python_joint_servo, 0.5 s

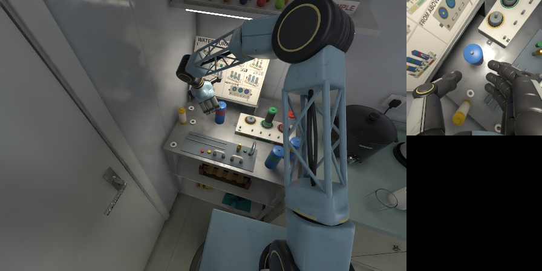R joints -13 46 37 94 -63 61 -127, 716 366 985, 34 -28 -90, -86 -48 -18, 54, tips 0 -40 176, 30 37 178, 0 37 178, -30 37 178. Torso joints 532. Base. Camera 11 222 1674, 57 15 -81, 25 -97 0
arm.servo_j([-0.224, 0.807, 0.653, 1.643, -1.107, 1.067, -2.215])
arm.gripper.move(0.054)
arm.move_thumb(0.000, -0.040, 0.176)
arm.move_index(0.030, 0.037, 0.178)
arm.move_middle(0.000, 0.037, 0.178)
arm.move_ring(-0.030, 0.037, 0.178)
torso.move(0.532)
base.move(0.000, 0.000, 0.000)

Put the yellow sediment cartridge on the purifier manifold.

arm.servo_j([-0.132, 0.981, 0.859, 1.435, -0.806, 1.008, -2.366])
arm.move_thumb(0.000, -0.041, 0.176)
arm.move_middle(0.000, 0.038, 0.178)
